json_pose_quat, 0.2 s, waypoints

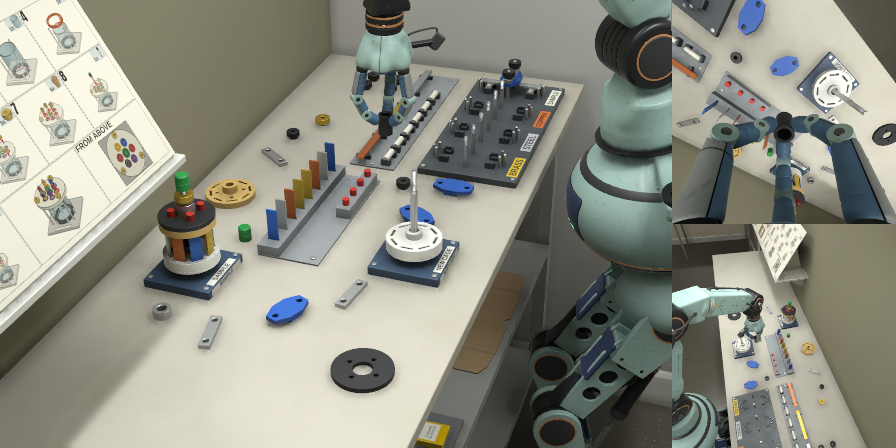R 391 162 216, 1 -1 -100, 8 100 0, 19, tips 0 -17 146, 15 9 146, -16 8 146. Base. Camera 232 1722 977, 13 -84 -52, -99 -13 -4
{"arm": {"position": [0.391, 0.162, 0.216], "rotation": [0.003, 0.041, 0.999, -0.002], "gripper": 0.019, "thumb": [0.000, -0.017, 0.146], "index": [0.015, 0.009, 0.146], "middle": [-0.016, 0.008, 0.146]}, "base": [0.000, 0.000, 0.000]}

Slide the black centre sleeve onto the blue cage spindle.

{"arm": {"position": [0.366, 0.213, 0.225], "rotation": [0.000, 0.041, 0.999, 0.001], "gripper": 0.004, "thumb": [0.000, -0.007, 0.141], "index": [0.003, 0.001, 0.140], "middle": [-0.003, 0.002, 0.139]}}
